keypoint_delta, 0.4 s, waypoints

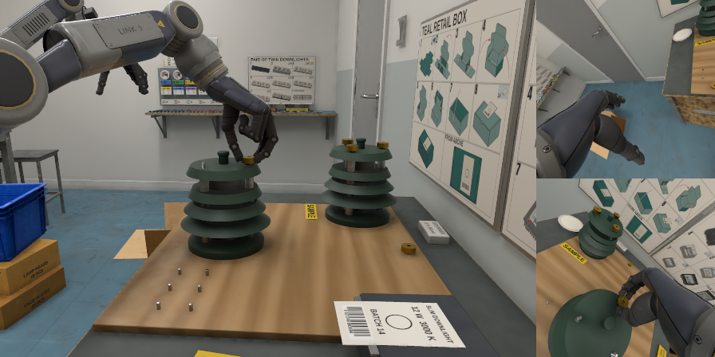R -36 133 703, -1 100 1, 100 0 4, 17, tips 16 31 124, 24 63 125, 6 64 125, -10 43 56, -22 42 51. L -383 33 1082, 0 100 0, -79 0 -62, 96, tips 15 12 123, 21 -106 124, 4 -106 125, -13 -107 122, -28 -104 102. Base. Camera 321, 0 25 97, 100 0 0

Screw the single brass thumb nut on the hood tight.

R499500500522500514483499484t500512496i499494498m500492497r500500500l500500500 L500499499500501499500501499 B500500500
